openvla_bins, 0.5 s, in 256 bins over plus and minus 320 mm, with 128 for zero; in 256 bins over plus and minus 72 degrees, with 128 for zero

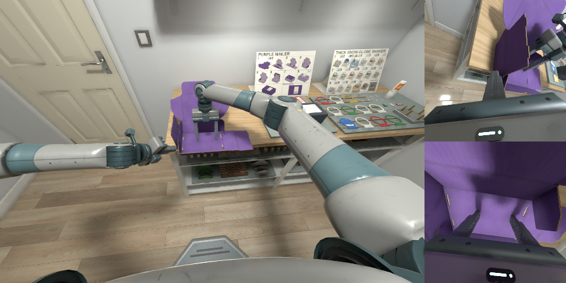R -30 -19 778, 2 82 57, 100 -7 6, 88. L -186 35 677, 36 -3 93, 72 -62 -30, 0. Base. Head -6 49. Camera 1391, 0 -66 -75

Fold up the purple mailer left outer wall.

128 127 127 128 128 128 176 119 134 114 119 128 135 30 128 128 128 128 128
